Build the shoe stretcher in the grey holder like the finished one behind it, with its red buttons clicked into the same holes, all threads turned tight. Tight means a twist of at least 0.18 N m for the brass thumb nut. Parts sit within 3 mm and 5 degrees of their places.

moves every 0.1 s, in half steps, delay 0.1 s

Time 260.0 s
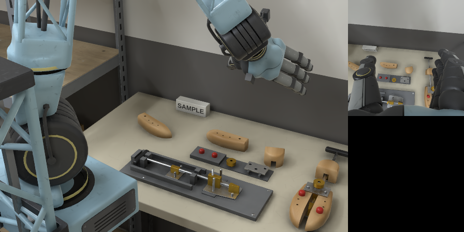C529 R557624526535562570589501455152t500408676i530590678m500590678r470590678e461496451

hold
R491506506497498498500t500503500i500497500m500497500r500497500
R479514515490494496500t500507500i500493500m500493500r500493500
R457528530482488491500t500510500i500490500m500490500r500490500
R440540542475482487500t500510500i500490500m500490500r500490500
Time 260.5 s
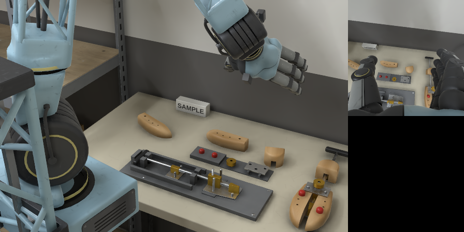C529 R556625528534563569590499457152t500411676i530587679m500587679r470587679e461496451

R425550554467478484500t500509499i500490499m500490499r500490499
R418556559465474485500t500508499i500490499m500490499r500490499
R414558561464472486500t500507500i500489500m500489500r500489500
R412560560463470488500t500506500i500489500m500489500r500489500
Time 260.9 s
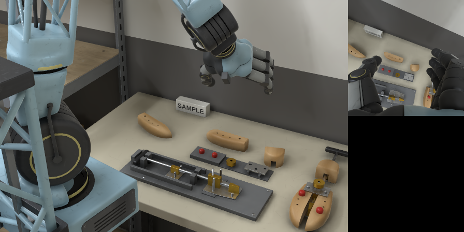C529 R540636538531575559595480475125t500424676i530571678m500571678r470571678e459496454

R431548549470474491500t500507500i500489500m500489500r500489500
R457532530483484494500t500508500i500489500m500489500r500489500
R477520514489490498500t500508499i500489500m500489500r500489500
R482514510493492500500t500509499i500488500m500488500r500488500
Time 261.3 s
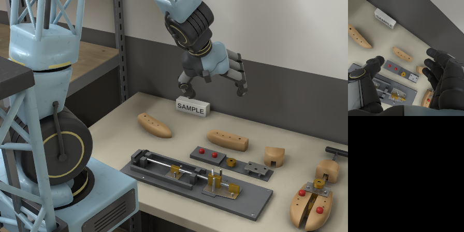C529 R528645546528583549596472493104t500431676i530558678m500558678r470558678e462497460

R483512513494492498500t500509500i500488500m500488500r500488500
R483512513494494498500t500510500i500488500m500488500r500488500
R483514513492494497500t500511500i500488500m500488500r500488500
R483514513492494497500t500511500i500495500m500495500r500495500
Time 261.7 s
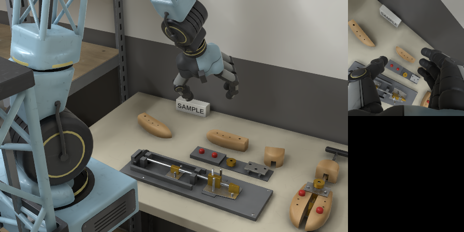C529 R525647549526584547596471499083t500440676i530546678m500546678r470546678e463497462

R481514512491494499500t500510500i500495500m500495500r500495500
R482512510491494499500t500510500i500497500m500497500r500497500
R481512512491492499500t500511500
R480514513491492499500t500502500
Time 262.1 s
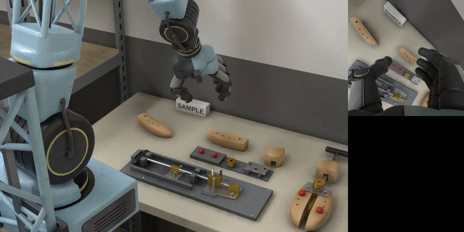C529 R521650551525586543595470505062t500453676i530538678m500538678r470538678e462498466

R480516513491492499500t500510498i500493499m500493499r500493499e489504529
R480516513492492497500t500502500i500499500m500499500r500499500e490504527
R481516512492492497500t500505500e489504529
R481514512492492497500e486506529
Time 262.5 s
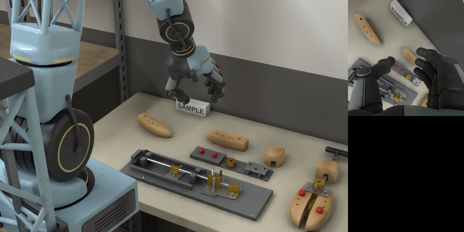C529 R518652554524588540594469511052t500459675i530534678m500534678r470534678e459499472

R483514513491492499500e485506528
R483514513491492499500e485506528
R480514513492492497500e483506530
R471520520489488498500e480508539
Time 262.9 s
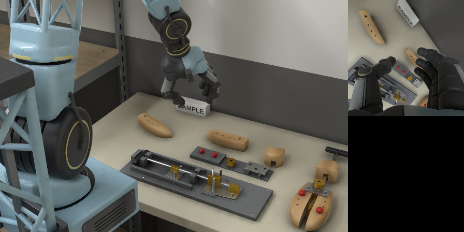C529 R513656557522591536593469520052t500461676i530536678m500536678r470536678e456500478

R460528526485484498500e477514552
R454536532481480497500e474520559
R448540538478478498500e473524566
R435550546475472498500e467532581
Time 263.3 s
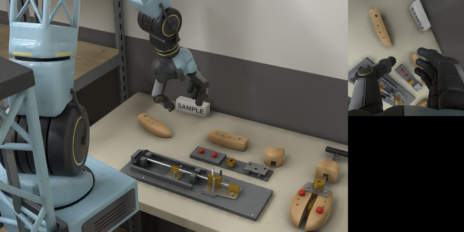C529 R505662562520594529590471534052t500461676i530536678m500536678r470536678e452502487

R425558554474466500500e463540592
R424562553473466502500e467544590
R437554543477472502500e476542575
R457546530485480502500
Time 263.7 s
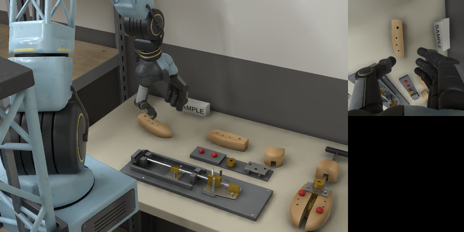C529 R491673572515598515580479557052t500461676i530536678m500536678r470536678e445510505

R475532517493488503500
R490516505
R499504502
R500500500500500500500
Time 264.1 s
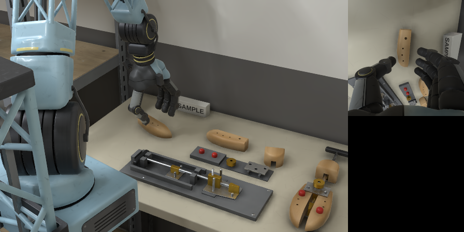C529 R486679575513599511575483564052t500461676i530536678m500536678r470536678e444515513

hold
hold
R499502497502500501500
R498508496504500500500
